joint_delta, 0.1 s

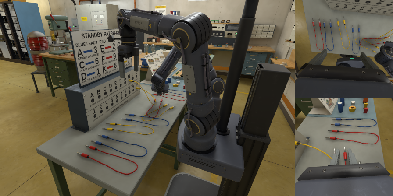R joints -37 38 -13 119 -62 70 149, 393 -217 80, 16 -73 -67, -98 -21 0, 26. L joints -25 12 -1 79 -18 98 22, 410 173 333, 0 0 -100, 0 -100 0, 110. Torso joints 524. Base. Camera 19 797 544, 39 -81 -43, -90 -44 1

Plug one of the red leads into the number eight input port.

R505524496505490479523500 B500500500
